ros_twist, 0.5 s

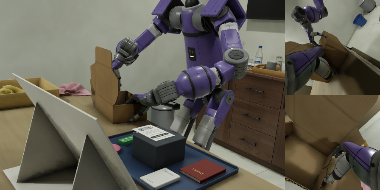R 496 -60 87, -2 1 -100, 99 -13 -3, 74, tips 15 2 125, 20 91 125, 4 91 125, -12 92 121. L 524 172 19, 45 -33 -83, 19 95 -27, 10, tips 17 -37 123, 21 -62 124, 4 -61 124, -12 -61 122. Base. Camera 1156 1148 417, -56 -79 -25, -82 57 4

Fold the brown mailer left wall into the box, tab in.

right_twist: {linear: {x: 0.000, y: 0.000, z: 0.000}, angular: {x: 0.00, y: 0.00, z: 0.00}}
right_gripper: {position: 0.074}
right_thumb: {thumb_x: 0.000, thumb_y: 0.000, thumb_z: 0.000}
right_index: {index_x: 0.000, index_y: 0.000, index_z: 0.000}
right_middle: {middle_x: 0.000, middle_y: 0.000, middle_z: 0.000}
right_ring: {ring_x: 0.000, ring_y: 0.000, ring_z: 0.000}
left_twist: {linear: {x: 0.000, y: 0.000, z: 0.000}, angular: {x: 0.00, y: 0.00, z: 0.00}}
left_gripper: {position: 0.000}
left_thumb: {thumb_x: 0.000, thumb_y: 0.000, thumb_z: 0.000}
left_index: {index_x: 0.000, index_y: 0.000, index_z: 0.000}
left_middle: {middle_x: 0.000, middle_y: 0.000, middle_z: 0.000}
left_ring: {ring_x: 0.000, ring_y: 0.000, ring_z: 0.000}
cmd_vel: {linear: {x: 0.000, y: 0.000}, angular: {z: 0.000}}
